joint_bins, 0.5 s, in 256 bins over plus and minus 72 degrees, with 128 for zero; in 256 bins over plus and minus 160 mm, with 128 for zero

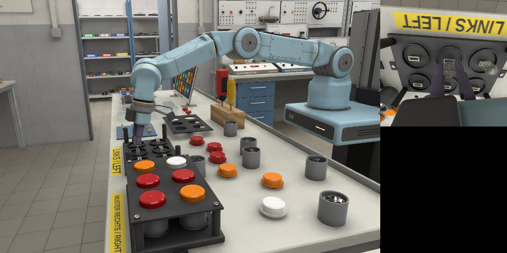R joints -9 74 3 37 -21 66 -25, 807 129 60, 21 5 -98, 29 -96 1, 18. Torso joints 522. Base. Camera 831 952 335, -21 -94 -28, -97 23 -3

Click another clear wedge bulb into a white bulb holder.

128 131 128 127 129 125 129 36 128 128 128 128
